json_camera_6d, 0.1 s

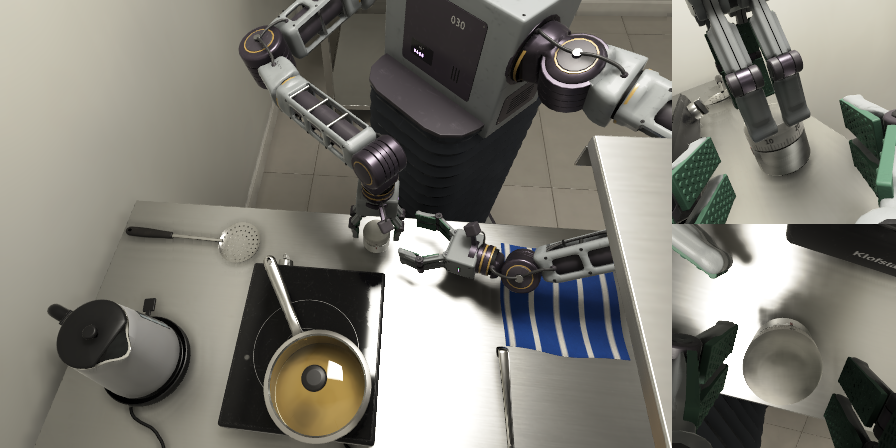R 90 7 945, 7 50 86, -99 -7 12, 77. L 169 30 939, -86 -27 43, 45 -79 42, 88. Camera 901, -7 -50 -86
{"right": {"position": [0.090, 0.007, 0.945], "rotation": [-0.123, 0.862, -0.492, -0.990, -0.073, 0.119], "gripper": 0.077}, "left": {"position": [0.169, 0.030, 0.939], "rotation": [-0.229, -0.554, -0.801, 0.454, -0.788, 0.415], "gripper": 0.088}}

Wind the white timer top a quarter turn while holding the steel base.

{"right": {"position": [0.092, 0.012, 0.956], "rotation": [-0.123, 0.862, -0.491, -0.990, -0.074, 0.119], "gripper": 0.073}, "left": {"position": [0.169, 0.030, 0.939], "rotation": [-0.229, -0.554, -0.800, 0.454, -0.788, 0.415], "gripper": 0.088}}
